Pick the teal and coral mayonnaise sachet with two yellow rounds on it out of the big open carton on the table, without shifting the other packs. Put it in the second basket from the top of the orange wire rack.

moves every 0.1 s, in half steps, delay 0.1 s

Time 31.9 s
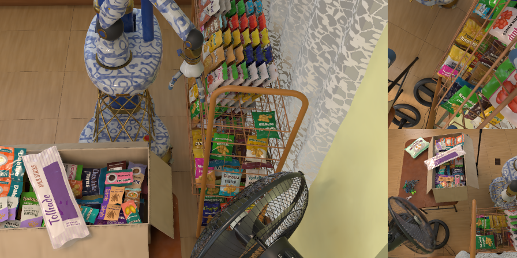C552 R513855578501600500600499506142t500418647i571541647m429541647e455749615

hold
R492498490500506498500t500502501i497498501m503498501
R483494471498514494500t500507502i492495503m508495503
R469490451498522490500t500504500i497498500m503498500
R460486439498530488500t500508502i490494503m510494503
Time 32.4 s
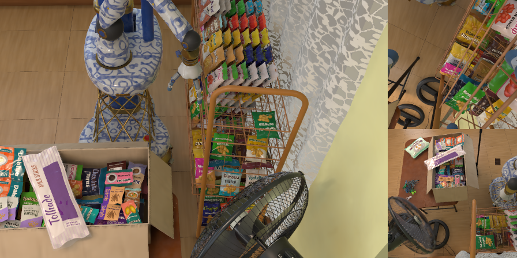C552 R511854574503600499600497500137t500423648i566538648m434538648e454749615

R456484431498534488500t500499498i502501498m498501498
R456484429498534486500t500501499i500500498m500500498
R456486429496534486500t500501498
R456486429496534486500t500504500i498499499m502499499
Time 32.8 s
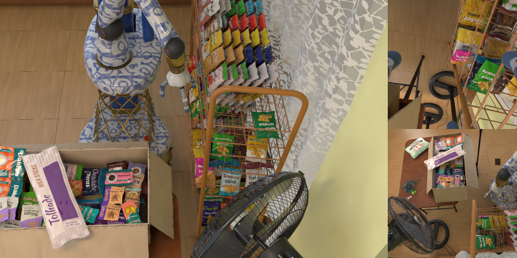C552 R501850557514599496595485473132t500426647i564537647m436537647e447747613

R458486431498534488500t500505500i497498500m503498500
R458486429498536488500t500504500i496498500m504498500
R458488429496536486500t500503500i496498500m504498500
R456490429496536486500t500502500i496498500m504498500
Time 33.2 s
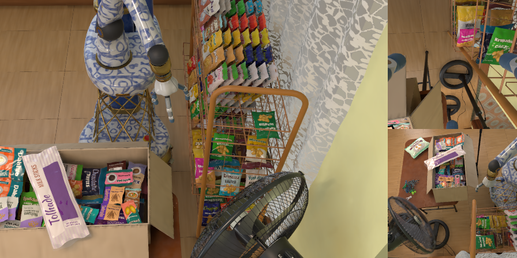C552 R492847542522597490583476450122t500431647i560534647m440534647e445748610

R458492431496534486500t500502500i496498500m504498500
R462494431496534488500t500503500i496498500m504498500
R462498429496534488500t500508500i496498500m504498500
R464500429496534486500t500503500i496498500m504498500
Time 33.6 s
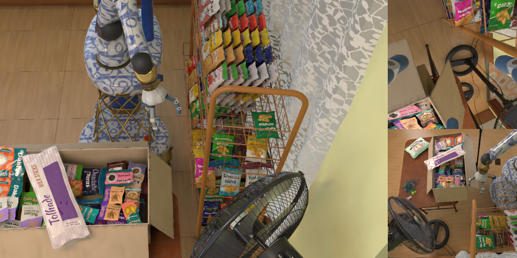C552 R484846526528594482565468431112t500436647i555532647m445532647e444749605

R464500431496534486500t500507500i496498500m504498500
R464500431496534486500t500501500i496498500m504498500
R466504431498536486500t500506500i496497500m504498500
R466506431498536486500t500502500i496497500m504497500
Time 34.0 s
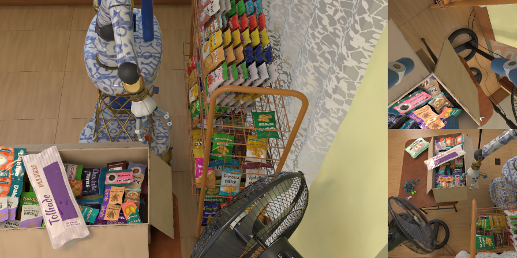C552 R478846513531591474545462419103t500440647i551530647m449530647e443751600

R468508431496534488500t500507500i496497500m504497500e507518466
R468510431496534488500t500507500i496498500m504497500e507520466
R472510433496534486500t500509500i496498500m504498500e503520464
R470510431496536486500i496498500m504498500
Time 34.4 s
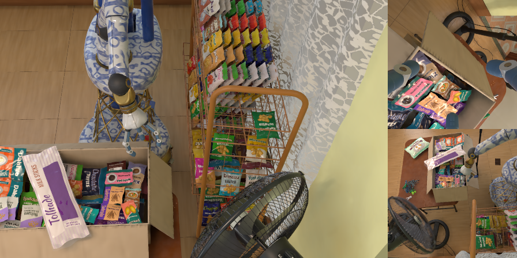C552 R470848496532588464516458411088t500450647i546527647m454526647e444756590

R470510431494534486500t500506500i496498500m504498500
R470510431496534486500i495497500m505497500
R470510431496534488500t500505500
R472512431496534488500t500504500i495497500m505497500
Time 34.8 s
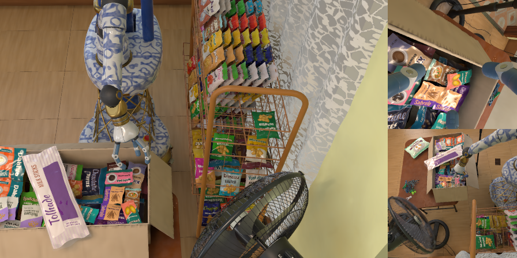C552 R464850483531584456492456411078t500455647i542524647m458524647e444760584

R472512431496536486500t500505500i496497500m504497500
R470510431496536486500t500504500i496497500m504497500
R474508439496530488500t500504500i496498500m504498500
R480506449496524490500i495498500m505498500
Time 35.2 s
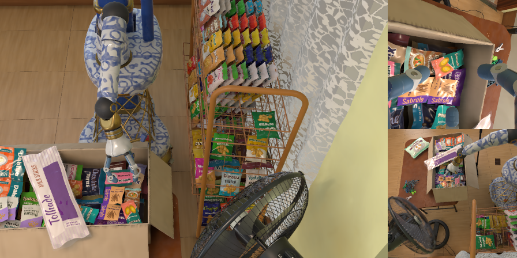C552 R458853466527580447463457417065t500461647i536521647m464521647e445769574

R485504468496518494500t500503499i497499499m503499499
R494502486t500507498i493496498m507496498
Rt500501500i498499500m502499500
Rt500498501
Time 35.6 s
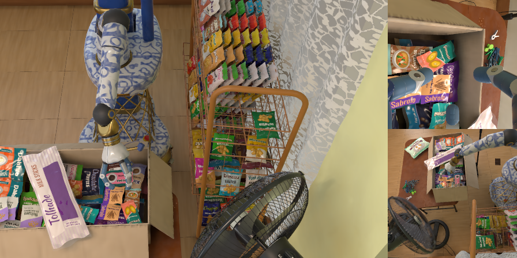C552 R456853462524579443455457421054t500466646i531518646m469518646e445771571

Rt500499501
R504510494t500502500i499499500m501499500
R512524486t500506499i494496499m506496499
R521538479t500503500i496498500m504498500
R525544475t500504499i496498499m504498499
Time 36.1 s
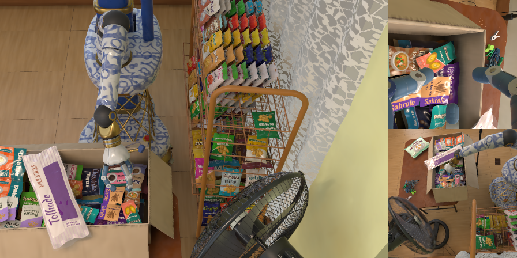C552 R457856461524579444456457421052t500467647i530517646m470517646e446773570

R525548473t500511497i488493496m512493496
R525548473t500503501i497498501m503498501
R523544475498498500500t500502502i499499502m501499502
R521538479t500500501i500500501m500500501
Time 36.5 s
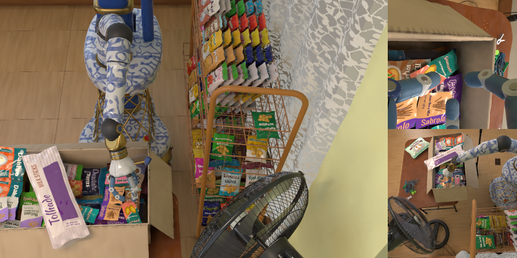C552 R462866455524579444456458421033t500475645i521512644m479512644e449782564

R512526484t500508497i491494496m510495496
R506510494t500500499i499500500m501500500
Rt500497501
Ri504503502m495502502
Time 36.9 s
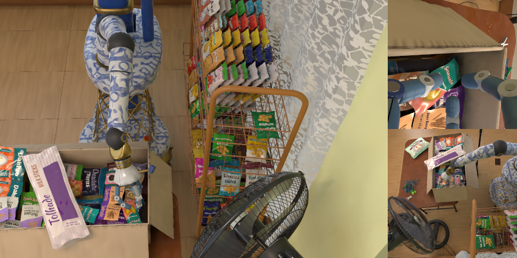C552 R465871452525579443456457421026t500478645i518510644m482511644e450787561

R500500500i503501501m497501501
R502506494t500499500
R504516486500500502500
R507526482t500499500i501501500m498501500
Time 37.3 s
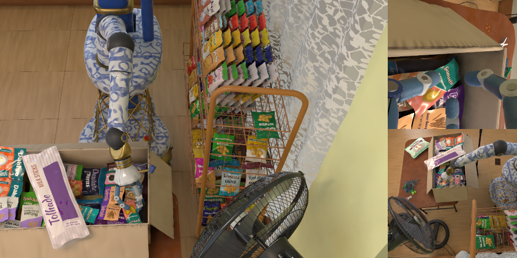C552 R465872451525579443456457421036t500473647i523513646m477513646e450790560

R509530480m499501500
R509526480t500498500i502501500m498501500
R507522482500500500500
R504516488t500499500
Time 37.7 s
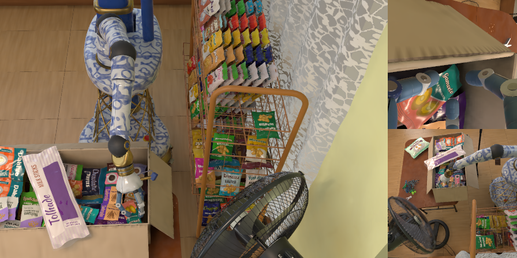C552 R467878447524579443457457421040t500472647i524514646m476514647e451797556

hold
hold
R500498500
R502502496500502498500
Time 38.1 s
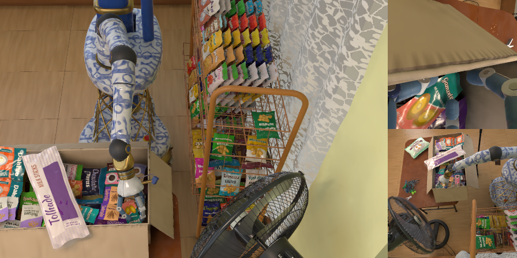C552 R467880446524579444457457421041t500471647i525514647m475514647e451798556

R504504494
hold
R502500500
hold
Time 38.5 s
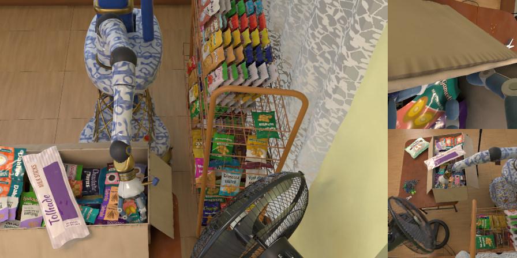C552 R468880445524579443456457421041t500471647i525514647m475514647e451800555

hold
hold
R500504496t500502500i499499500m501499500
R500510492t500503499i497499499m503498499
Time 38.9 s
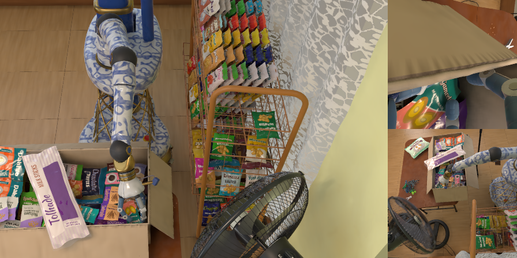C552 R468880445524579443456457421041t500471647i525514647m475514647e451800555

R500512490
R502510494t500501500i499500500m501500500
R502504496498498500500t500501500i499499500m501500500
Ri499499500
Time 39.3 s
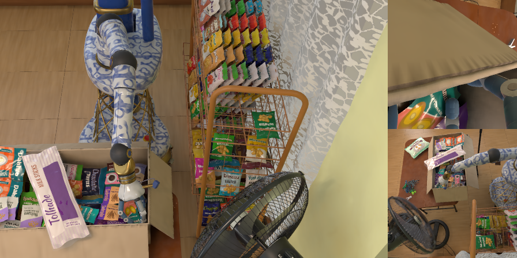C552 R469882443524579443456457421036t500474646i523513646m477513646e451803554

Rt500499501i500500501m500500501
hold
hold
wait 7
R498500500502504500500t500503499i497498499m503498499
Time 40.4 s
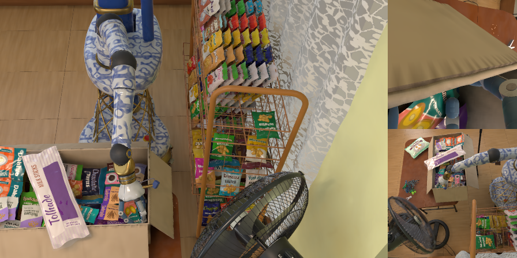C552 R469883443525578443456457421037t500473647i523513647m477513647e451803554

R496500500502506498500i496498499m504498499
R498500500502504498500i498499499m502499499
R498500500t500502499i498499499m502499499
Rt500501500m501499500
